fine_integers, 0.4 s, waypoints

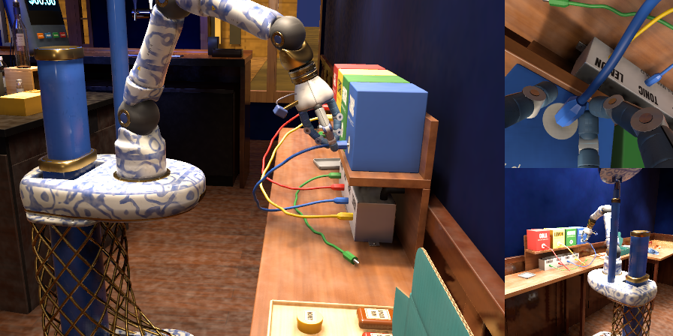R 591 -165 245, 40 8 -91, -19 98 1, 21, tips 0 -39 147, 8 4 147, -6 3 146. Base. Camera 623 -1240 503, -18 94 -29, 98 20 1
59104,-16542,24532,-2587,27057,647,2079,0,-3910,14653,799,420,14716,-622,335,14624,0,0,0

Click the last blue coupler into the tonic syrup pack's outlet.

58700,-16353,24400,-1445,26611,971,2068,0,-3930,14655,766,416,14669,-663,384,14593,16,2,2
